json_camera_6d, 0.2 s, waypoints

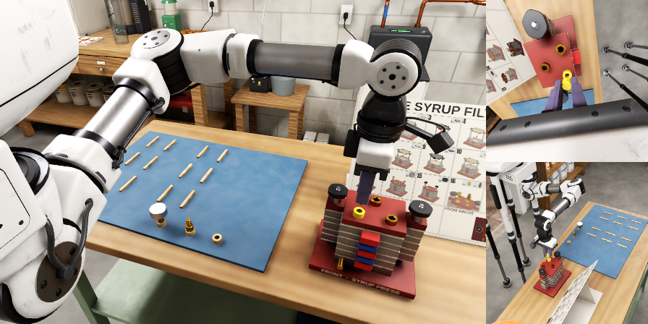R 213 54 561, 3 82 58, -37 55 -75, 17. Base. Camera 567, -3 -82 -57
{"arm": {"position": [0.213, 0.054, 0.561], "rotation": [0.928, 0.190, -0.322, -0.372, 0.546, -0.750], "gripper": 0.017}, "base": [0.000, 0.000, 0.000]}

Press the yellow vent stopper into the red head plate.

{"arm": {"position": [0.214, 0.064, 0.567], "rotation": [0.928, 0.189, -0.322, -0.372, 0.546, -0.750], "gripper": 0.007}, "base": [0.000, 0.000, 0.000]}
